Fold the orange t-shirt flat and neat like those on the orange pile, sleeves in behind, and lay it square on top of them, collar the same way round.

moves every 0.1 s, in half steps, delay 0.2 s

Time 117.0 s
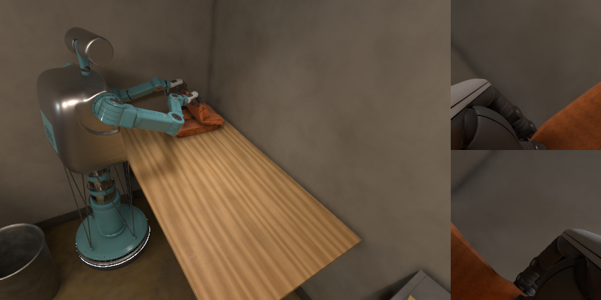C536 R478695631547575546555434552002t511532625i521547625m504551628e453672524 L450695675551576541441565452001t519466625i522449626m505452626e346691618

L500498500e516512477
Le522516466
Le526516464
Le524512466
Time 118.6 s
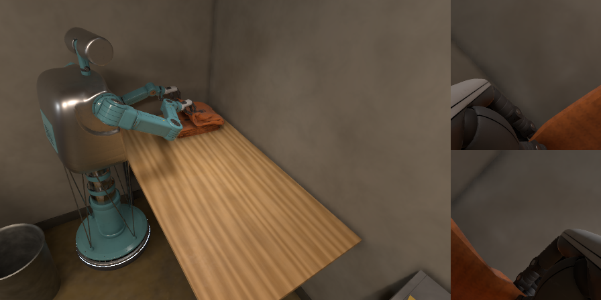C536 R466710624540583538561445557002t511532625i521547625m504551627e451679520 L438709668543584534436555447001t519466625i522449626m505452626e339700609

L500502500498500502500
hold
L500498500
hold
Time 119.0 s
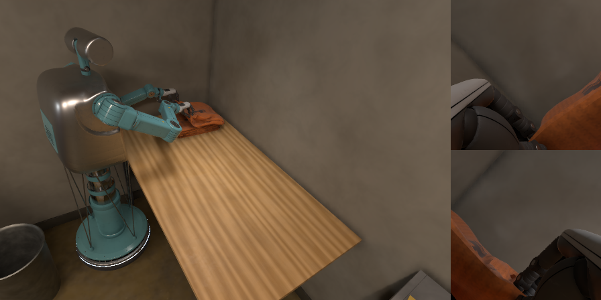C536 R464712622539585536562447558002t511532625i521547625m503551627e450681520 L436712667541585533434553446001t519466625i522449626m505452626e336702608

hold
hold
hold
hold
Li496528485
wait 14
R492512495496500502500 L492512495498500502500
R483524489494500506500 L483524489494500504500
R475532484493500509500e498508494 L475532486493500509500
R473532482491500509500 L473532482493502511500
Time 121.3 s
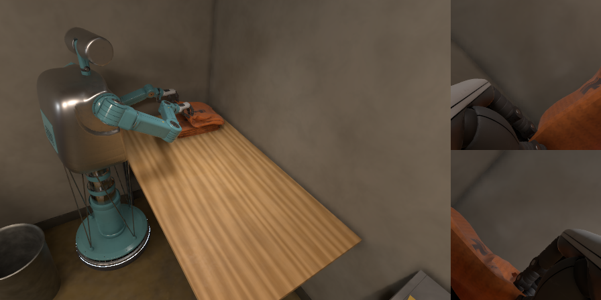C536 R463714622538586535562449559002t511532625i521547625m503551627e450681519 L435714666540586532434551446001t519466625i521449626m505452626e336702608

R471534480491500509500 L471536480493502511500t502459479
R467534480491500511500 L467534480491500511500
R467530480489500513500 L467532480489500511500
R467526480489500513500 L469526480489500513500
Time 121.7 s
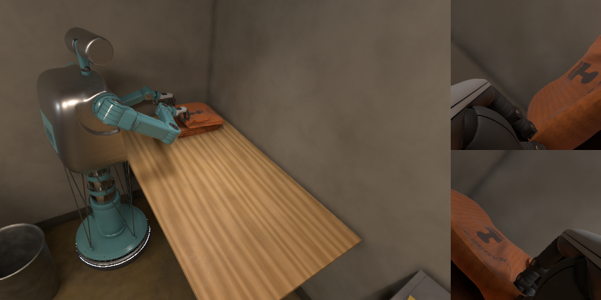C536 R457721618532590530566456562002t511532625i521547625m503551627e449683518 L429721662534590527430544444001t519466625i521449626m505452626e331704607

R469524482489500511500 L471524482491500513500
R473520484491500509500 L473520484491500511500
R483512489494500506500 L483512489494500506500
L494504496
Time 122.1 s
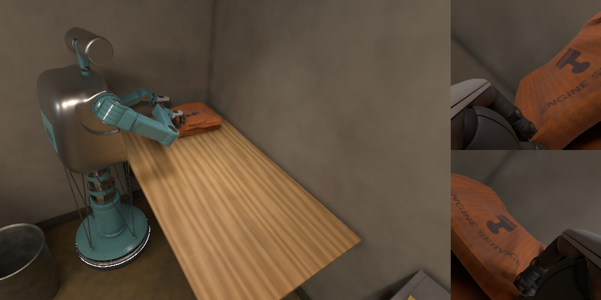C536 R450727614525594523569467564002t512532625i521547625m503551627e447686517 L422727657526594521427534441001t518467625i521449626m505452626e327705606

hold
hold
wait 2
R498510498502500498500 L498510498502500498500
R496518496506498494500e498506494 L496518496506498496500
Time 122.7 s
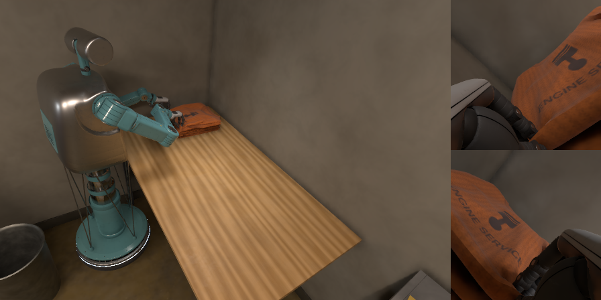C536 R448727613523595521569469565002t512532625i521547625m503550627e447687517 L421727657525595519426531440001t518467625i521449626m505452626e325705606

R494522496507498491500e497508492 L494522496508498493500
R496524496506500494500 L494526496506498494500
R498522496504500498500 L494524496502500496500
R500520496500500500500
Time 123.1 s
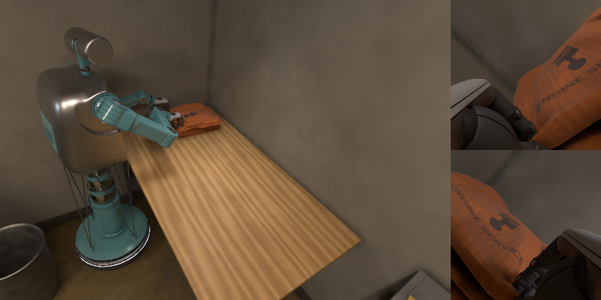C536 R448729612527593526567462564002t512532625i521547625m503550627e446687516 L420729656529593524428538441001t518466625i521449626m505452626e323707603

hold
hold
R502502502500500500500 L502502502500500500500
hold
hold
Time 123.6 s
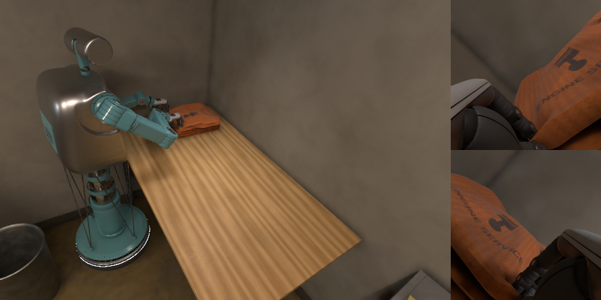C536 R447730612529592527567460563002t512532625i521547625m503550627e446688516 L420729656531592525429540442001t518466625i521449626m505452626e322708602

L500506500498500502500
hold
hold
R500500502 L500500502
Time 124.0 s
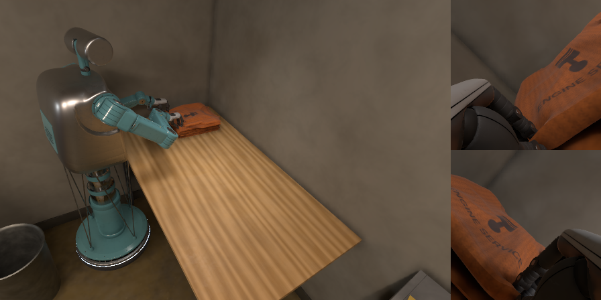C536 R447729612529592528566460563002t512532625i521547625m503550627e446688516 L420729656532592525429540442001t518466625i521449626m505452626e322708602

hold
hold
R502504500 L500504500
hold
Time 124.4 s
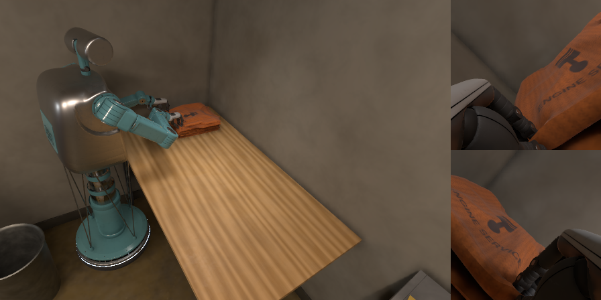C536 R447729613529592527566460563002t512532625i521547625m503550627e446688516 L420729656531592525429540442001t518466625i521449626m505452626e322707602

R500500500 L500500500
hold
hold
hold
hold
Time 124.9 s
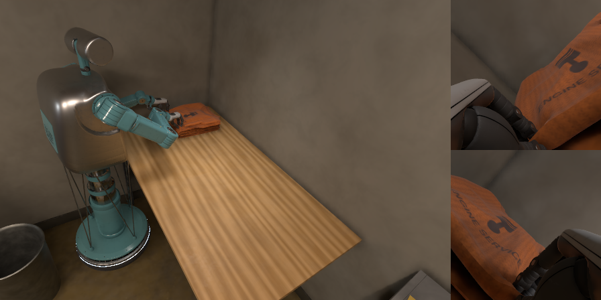C536 R447728613529592527567460563002t512532625i521547625m503550627e446688516 L420728656531592525429540442001t518466625i521449626m505452626e322707602

Rt507533487i498485492m501491494 Lt501468486i497519490m500507494
Rt504513495i500504499m501506498 Lt498489495i499500498m499493498
Rt503496499i500518501m501513500 Lt497506499i499485501m499484499
Rt503492500i500520500m501516499 Lt497510499i499485499m500486499
Rt503489501i500518500m501515499 Lt497513500i499484499m500484500
Rt501493501i500508500m500508499 Lt499507500i500492499m500492500
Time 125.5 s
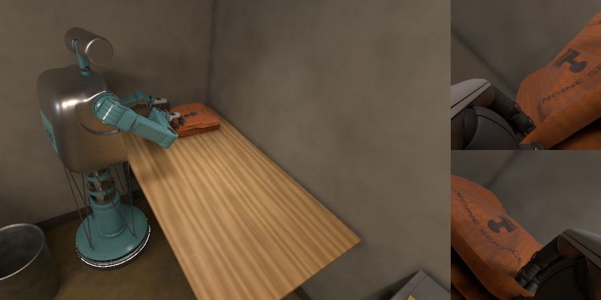C536 R447729613528592527567460563012t514532623i521558625m504560626e446688516 L420729656531592525429539442011t517467624i521441626m504441625e322707602

Rt500498500i500501500m500502500 Lt499502500i500497500m500497500
Lt500499500i500501500
Rt500501500 Lt500498500i500499500m500499500
Rm500499500 Lt501494500i500501500m501500500
Lt501491498i500504499m500502499
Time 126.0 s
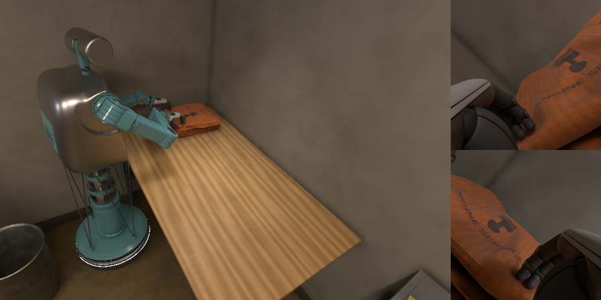C536 R447729613528592527567460563030t515524624i521569625m504569625e446688516 L420729656531592525429539442030t515476624i521430625m504431625e322707602

Lt501488497i500507498m500503499
Lt500493498i500505499
Lt500498500i500501500m500501500
Lt500503502i500498501
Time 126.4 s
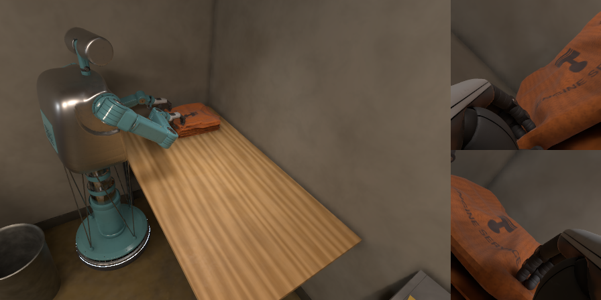C536 R447729613529592527567460563029t515525624i521569625m504569625e446688516 L420729656531592525429539442017t516466622i521435624m504433624e322707602

Lm500500501
Lt500503501
Lm500501500
Lm500501500
Lt500501500
R498502498t500495500i500505500m500506500 L498502498t500502500i500499500m500499500
R495502492498500500500t500491500i500509500m500509500 L494504494500500502500t500507501i500495501m500495501
R493496488 L491498493t500512501i500491501m500491501
R493486488 L491486493t500513500i500490500m500490500
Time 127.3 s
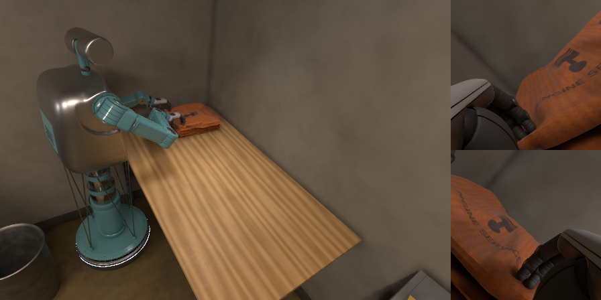C536 R447729612528592527567461563034t515522624i521571625m504572625e446688516 L420729656531592525429539442021t515470624i521433625m504433625e322707602

R491476491 L489474493t500509500i500493500
R489468493 L489468491
R489464491 L489466491t500502500m500499500
R489464489 L487464491
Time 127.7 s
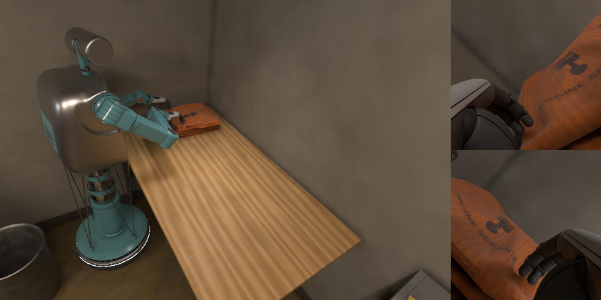C536 R445725610528592527567461564047t515516624i521578625m504578625e447688514 L417725654530592525429539442045t515483624i521423625m504423625e320708602

R491470491 L489470493
L496484496
R500496500
hold
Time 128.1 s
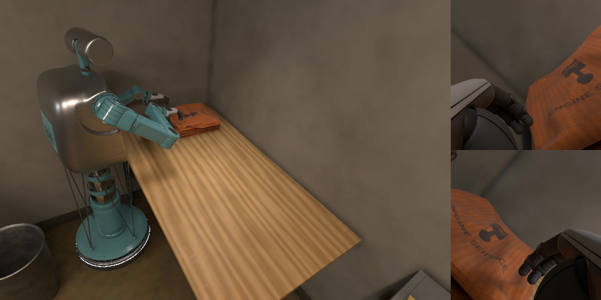C536 R443718608528592527566461564047t515516624i521578625m504578625e448687514 L415719652530592525429539442046t515484624i521422625m504422625e319707603

hold
R504478498496496502500e514484503
R510454497494494504500e526472502
R514440495492490507500e528466500 L500500500
R512438495490490507500e528464500
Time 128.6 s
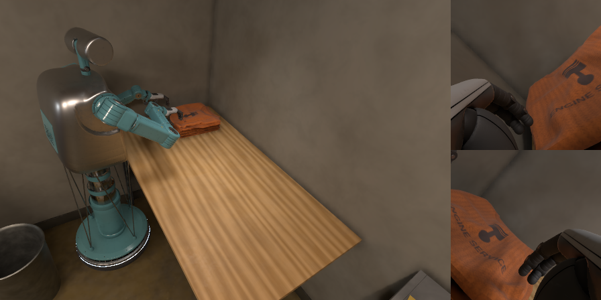C536 R444717608528593526566462565047t515516624i521578625m504578625e449686514 L415718652530592525429539442046t515484624i521422625m504422625e319707603

R514432495490488507500
R516428495490488507500
R518424493490488507500
R516420493488488507500
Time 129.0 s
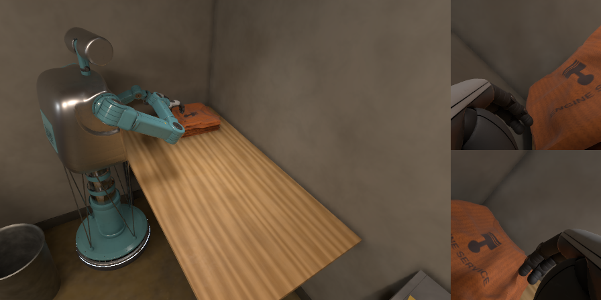C536 R446704607522595522563469572047t515516624i521578625m504578625e455678515 L415718652530592525429539442046t515484624i521422625m504422625e319707603

R516418493488486507500
R518418495488486507500e524442506
R520416495488486507500
R518414493488486507500
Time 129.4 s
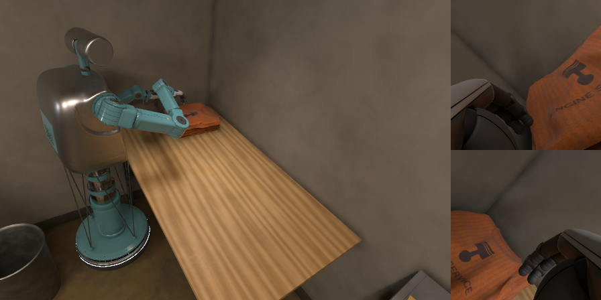C536 R449689605516597517558477578047t515516624i521578625m504578625e460669516 L415718652530592525429539442046t515484624i521422625m504422625e319707603

R518416493489486509500
R518416493489486509500
R518418495488486507500
R516420495490488507500
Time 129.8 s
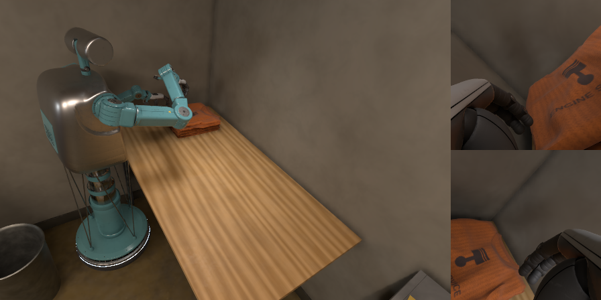C536 R453669603508599509549488586047t515516624i521578625m504578625e464657518 L415718652530592525429539442046t515484624i521422625m504422625e319707603

R516424495490488507500
R516426493490488507500
R516430495490488505500
R514434495490490505500
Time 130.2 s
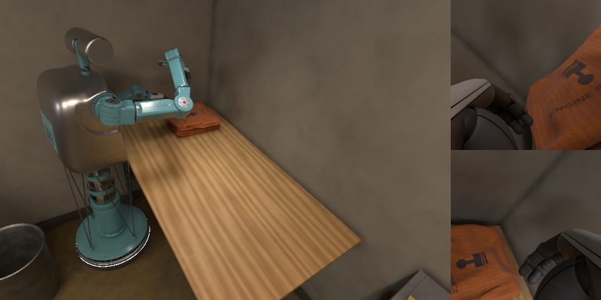C536 R456652602502600502541497591047t515516624i521578625m504578625e464645521 L415718652530592525429539442046t515484624i521422625m504422625e319707603

R512442495492490505500e494436504
R510448495494492504500e496440496
R508468497496496502500e496462496
hold
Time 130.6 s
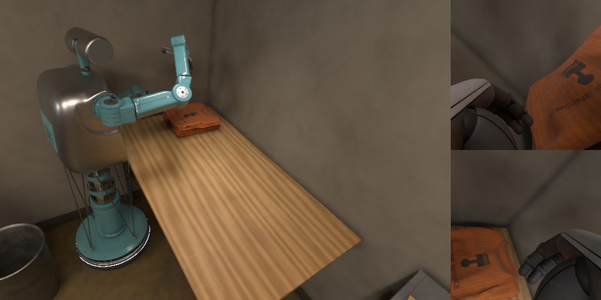C536 R459638600498600495533505594047t515516624i521578625m504578625e462632523 L415719652530592525429539442046t515484624i521422625m504422625e319707603

hold
hold
hold
Rt500495500i500505500m500505500 L493486484498498502500t500506500i500495500m500495500
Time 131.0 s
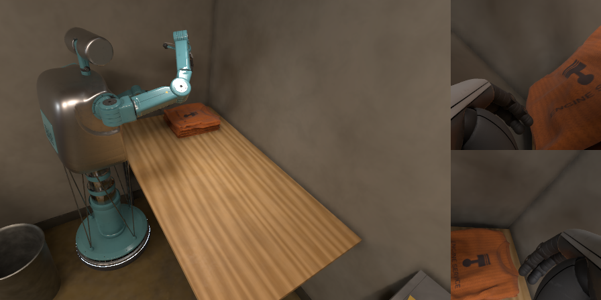C536 R460634600498600493531507595047t515516624i521578625m504578625e462627523 L415718652530592525429539442046t515484624i521422625m504422625e319707603

Rt500489500i500511500m500511500 L488474467496498504500t500511500i500489500m500489500
Rt500485500i500515500m500515500 L487468453494500506500t500516500i500484500m500484500
Rt500483500i500517500m500517500 L486470447494502506500t500518500i500483500m500483500
Rt500482499i500516499m500517500 L488474441494502506500t500518499i500483499m500482500
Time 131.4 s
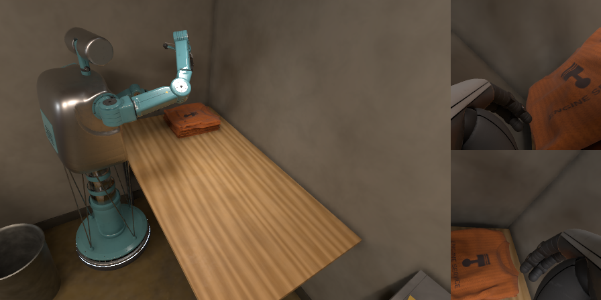C536 R460634600498600493531507595061t515509625i521585625m504585625e462627523 L413715648528593523428536441061t515491624i521415626m504415625e319708602

Rt500487498i500512499m500513500 L492476436494502506500
L495478432494502506500t500506499i500494499m500493500
L499482430494502506500
L501486432496502506500
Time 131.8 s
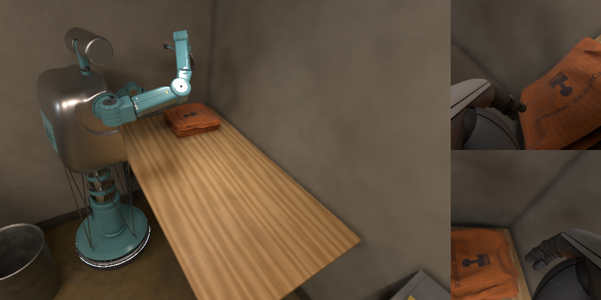C536 R460634600498600493531507595096t515490623i521605624m504605625e462627523 L411709635524595519426531440096t515511623i521395624m504395625e320709600

L506488433496502506500
L508492437494502506500
L508494445496502504500e518500497
L504498466498502502500e507496508
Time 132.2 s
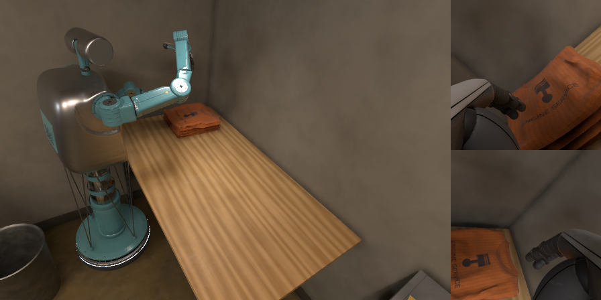C536 R460634600498600493531507595096t515488623i521606624m504606625e462627523 L411707620520597516424526440096t515512623i521394624m504394626e324710595

hold
hold
hold
hold
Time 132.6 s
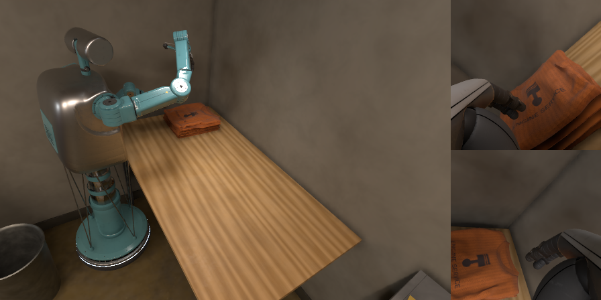C536 R460634600498600493531507595096t515488623i521606624m504606625e462627523 L412706614519597515423524441096t515512623i521394624m504394626e327710594

hold
hold
hold
hold
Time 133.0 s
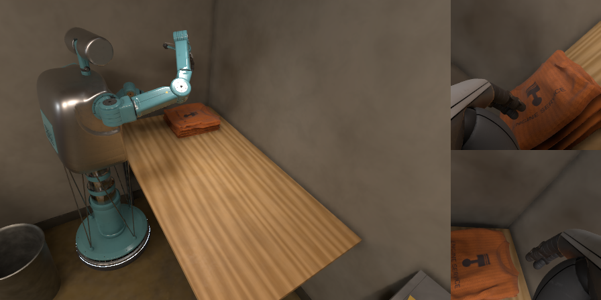C536 R460634600498600493531507595096t515488623i521606624m504606625e462627523 L412706614519597515423524441096t515512623i521394624m504394626e327710594

hold
hold
hold
hold
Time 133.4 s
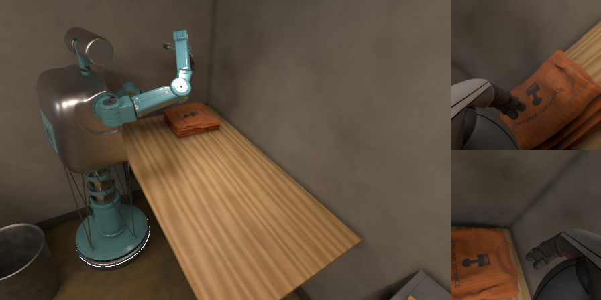C536 R460634600498600493531507595096t515488623i521606624m504606625e462627523 L412706614519597515423524441096t515512623i521394624m504394626e327710594

done
